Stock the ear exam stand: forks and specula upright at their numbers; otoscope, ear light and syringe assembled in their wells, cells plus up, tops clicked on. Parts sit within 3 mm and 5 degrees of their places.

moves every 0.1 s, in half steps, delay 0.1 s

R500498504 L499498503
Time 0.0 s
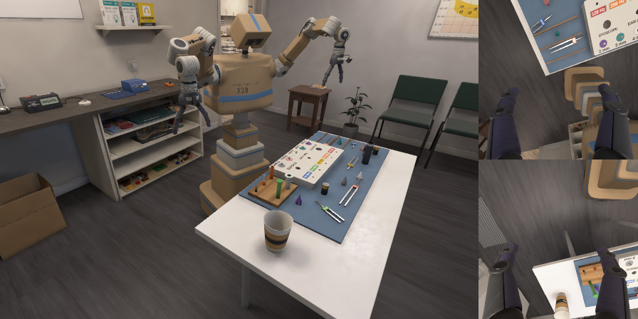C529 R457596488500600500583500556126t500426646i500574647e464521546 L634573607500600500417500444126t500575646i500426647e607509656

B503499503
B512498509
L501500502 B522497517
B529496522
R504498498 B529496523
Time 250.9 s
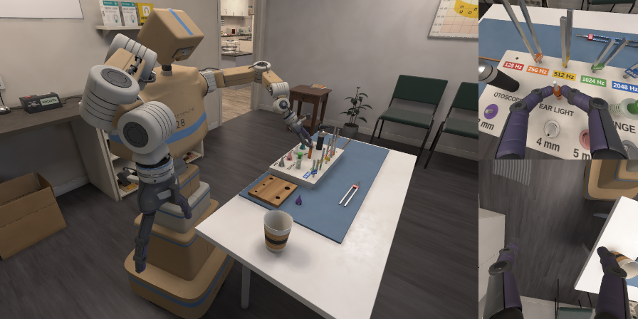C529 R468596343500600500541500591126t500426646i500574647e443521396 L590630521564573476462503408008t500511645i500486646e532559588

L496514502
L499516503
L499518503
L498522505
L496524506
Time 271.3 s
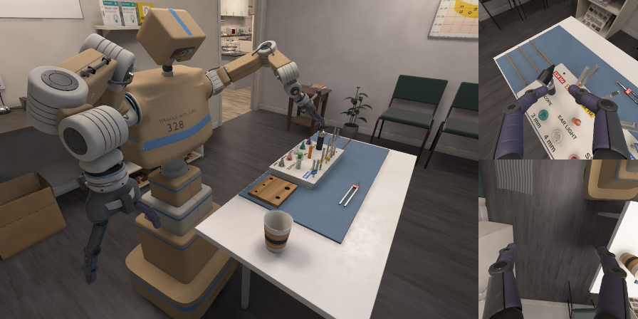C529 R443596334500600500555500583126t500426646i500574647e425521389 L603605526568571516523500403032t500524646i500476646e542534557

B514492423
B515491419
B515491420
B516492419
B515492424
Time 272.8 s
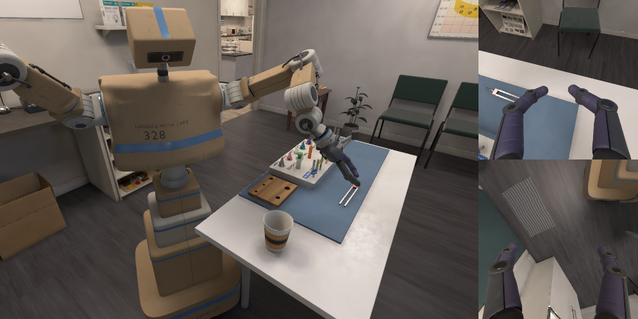C529 R356596335500600500591500541126t500426646i500574647e373521391 L594605413567571477468500405032t500524646i500476646e559534476

hold
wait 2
Lt500501500
Lt500510503i500491503
Lt500527505i500473505
Lt500540501i500459501
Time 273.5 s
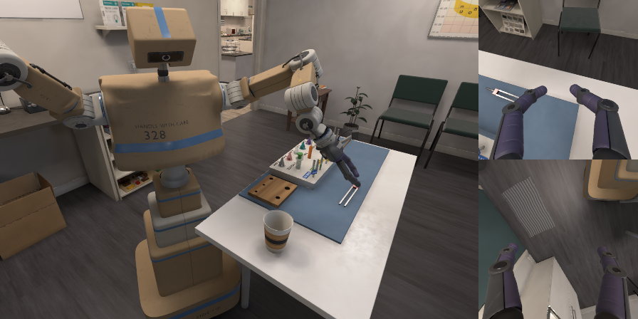C529 R356596335500600500591500541126t500426646i500574647e373521391 L594605413567571477468500405055t500537650i500465650e559534476

Lt500537497i500461497
Lt500524495
hold
hold
hold
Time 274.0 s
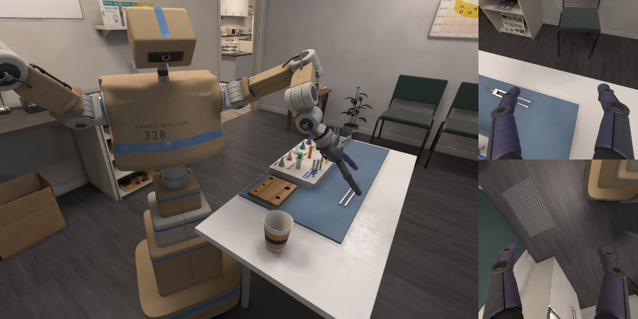C529 R356596335500600500591500541126t500426646i500574647e373521391 L594605413567571477468500405126t500575646i500427647e559534476

hold
L502500506494492502500t500491501i500508500
L504502509488484507500t500487500i500511499
L507506517478470514500t500488500i500510499
L512510523469458520500t500492499i500510499
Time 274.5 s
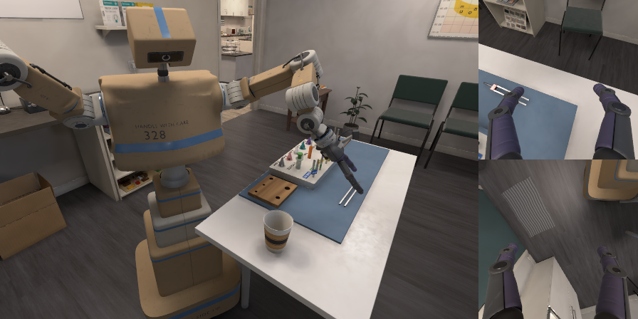C529 R356596335500600500591500541126t500426646i500574647e373521391 L595606415566572479479491403109t500563646i500438647e560535477

L514514527464448522500t500494500i500511500
L516514528462442523500t500495500i500512500
L516514528461438521500t500494500i500512500e505504507
L515514529463440520500t500493500i500512496e502500504
L515514529465438520500t500493500i500512491e504506505
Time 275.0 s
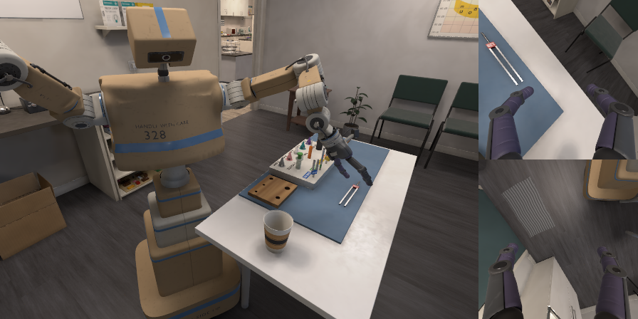C529 R357596335500600500591500541126t500426646i500574647e373521391 L599611422560579486533460415081t500553646i500455646e563538481

L514514527465438520500t500492500i500513485
L516516528466436517500t500492497i500511488
L516516528467436514500t500492494i500510493
L516516528467434514500t500492491i500509498
L514516527467434514500t500488487i500506499
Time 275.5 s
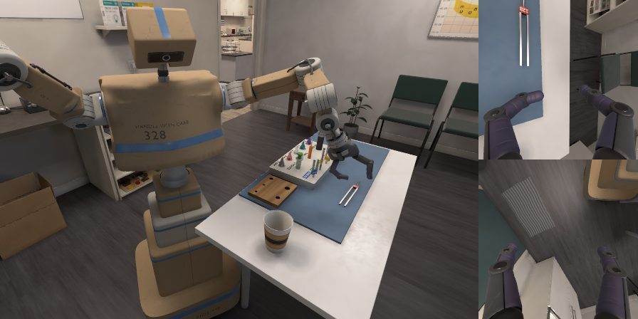C529 R357596335500600500591500541126t500426646i500574647e373521391 L603615428554584493577448462049t500539640i500473631e566542483

L515518529469434513500t500489490
L515518529472434512500t500492494
L515518529472432510500t500495498i500501500e500504496
L514518527473432507500t500495499e498500496
L514518527473430507500t500506503i500502500e500506496
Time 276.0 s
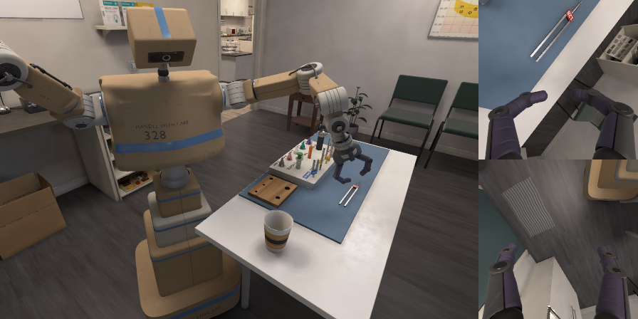C529 R357596335500600500591500541126t500426646i500574647e373521391 L607621435547588501585455527033t500526630i500477630e567545485

L515520529475430508500t500497500i500501500
L516520528476430506500i500500501
L516522528477430503500i500499500
L514522527479430502500
L514520527479430502500
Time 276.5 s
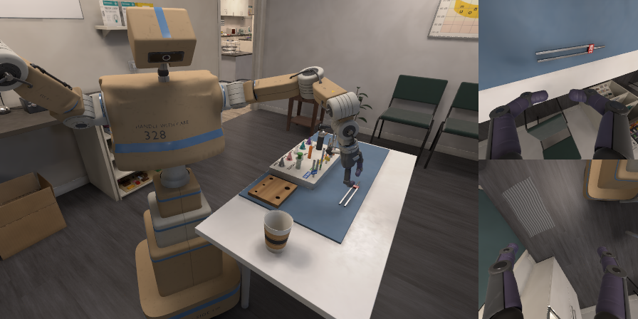C529 R357596335500600500591500541126t500426646i500574647e373521391 L611627442539592509551470581030t500523630i500477631e569550484

L514522527480430500500
L515524529482428499500
L515524529484428498500
L514524527483428496500e494512476
L514524527485428496500e492514471
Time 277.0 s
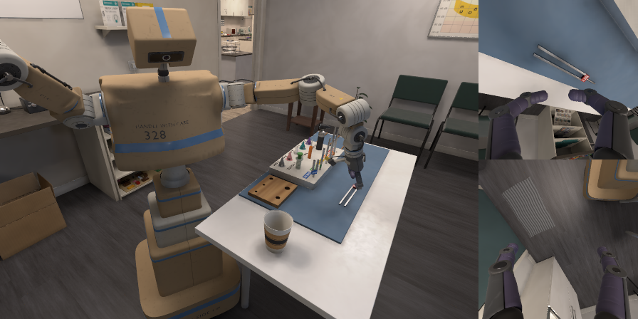C529 R357596335500600500591500541126t500426646i500574647e373521391 L615635449531594517490485598030t500523630i500477630e569555481

L514522527486428493500e492522471
L515526529488426492500
L515528529490432491500
L516530532492442492500
L517532534493452494500
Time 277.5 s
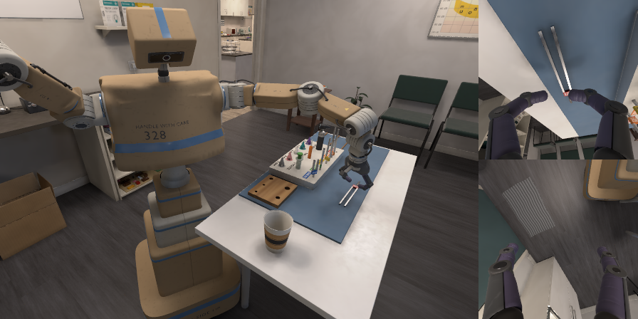C529 R357596335500600500591500541126t500426646i500574647e373521391 L620642456523594525434497575030t500523630i500477630e567562475

L513526529496470495500
L510520524498486496500
L504508514
L499500507
hold
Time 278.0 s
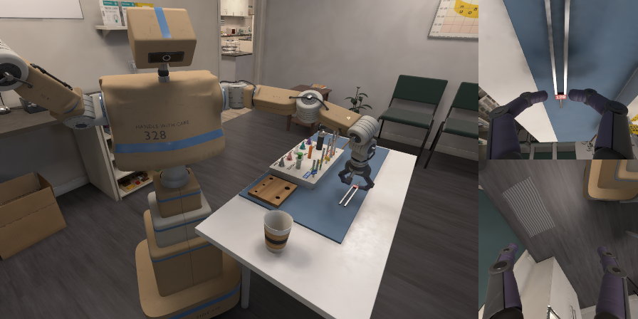C529 R357596335500600500591500541126t500426646i500574647e373521391 L623647461522594526424500564030t500523630i500477630e566567473

hold
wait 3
L493498503
hold
hold
hold
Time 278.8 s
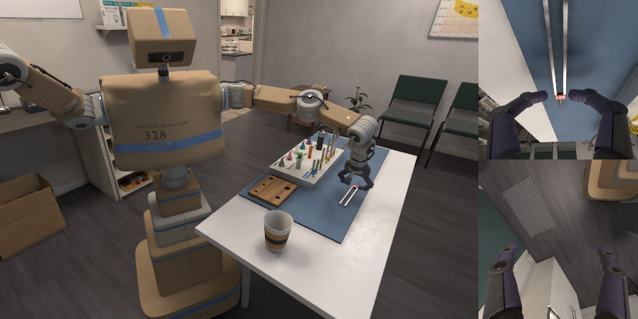C529 R357596335500600500591500541126t500426646i500574647e373521391 L622647461522594526424500565030t500523630i500477630e567567474

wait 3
L497502508
L498512512500498500500
L498526512
L497534508
L495528504
L497516503
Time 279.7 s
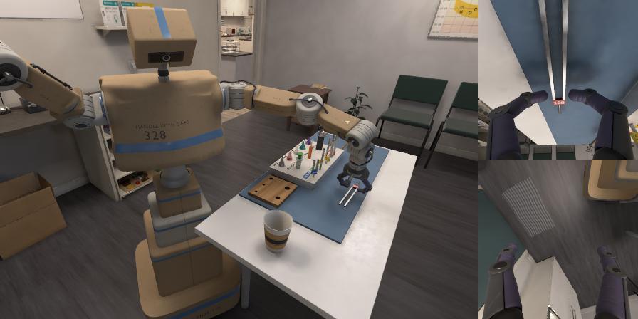C529 R357596335500600500591500541126t500426646i500574647e373522391 L622653462521594527423499564030t500523630i500477630e567571473

L497506503
hold
hold
Lt500497500i500505500
hold
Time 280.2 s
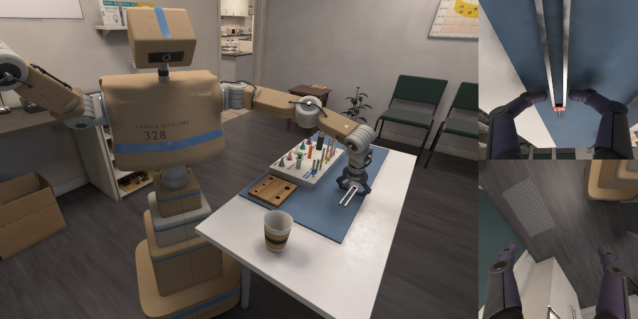C529 R357596335500600500591500541126t500426646i500574647e373521391 L623655462522594527423499564028t500522630i500478630e566573473

Lt500497500i500505500
Lt500497500i500505500
Lt500497500i500505500
Lt500499500i500499500
Lt500495497i500510495
Lt500489493i500519488
Lt500484489i500526482
hold
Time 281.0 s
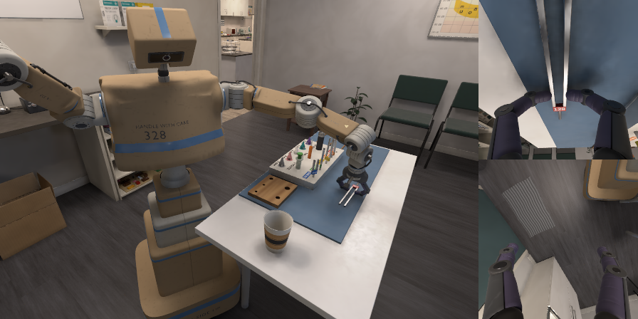C529 R357596335500600500591500541126t500426646i500574647e373521391 L623655462522594527423499564020t500519630i500483631e566572473

Lt500485491i500523486
Lt500489494i500518490
Lt500492495i500514493
hold
L494490502
L494484502
L495476504
L495470504
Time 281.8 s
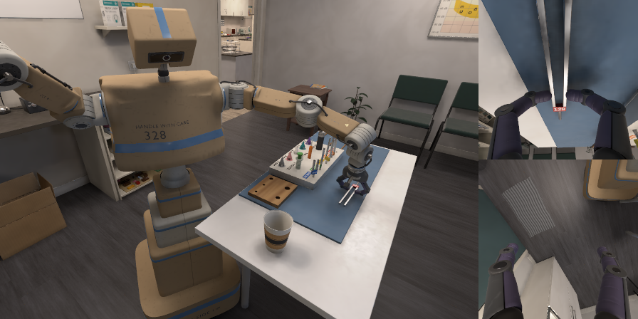C529 R357596335500600500591500541126t500426646i500574647e373521391 L623654462522594527423499564020t500519630i500483631e567571474

L495472504
L496476502t500490494i500517491
Lt500488493i500519489
Lt500486492i500522487
L495496504t500485491i500524485
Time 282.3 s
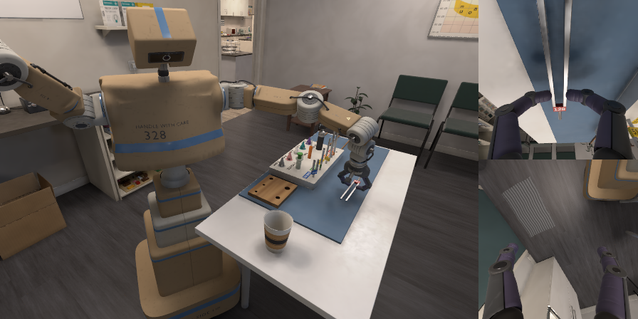C529 R357596335500600500591500541126t500426646i500574647e373521391 L623649462522594527423500564020t500519630i500483631e567568475

Lt500483489i500526483
Lt500482488i500527481
hold
B499502500
B497506501
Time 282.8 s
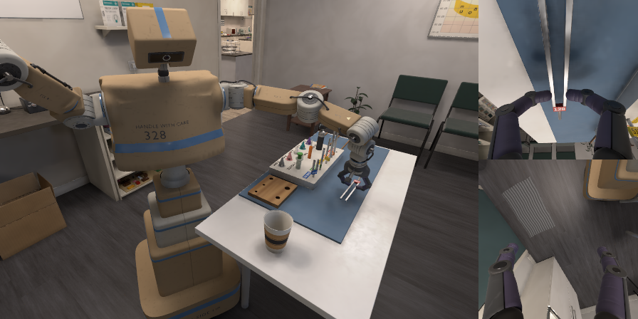C529 R357596335500600500591500541126t500426646i500574647e373521391 L623649463522594527423499564020t500519631i500483631e567568475

B495510502
B493514502
B492519503
B490523504
Lt500483489i500525484 B487527505
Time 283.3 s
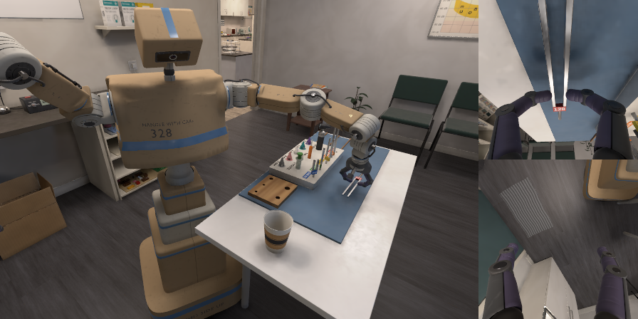C529 R364596341500600500591500542126t500426646i500574647e380521398 L629649471521594527423500563020t500519631i500483631e574568483

Lt500487492i500520488 B485530505
Lt500491494i500515492 B483535506
Lt500491495i500514493 B482538506
B481541507
B479544507
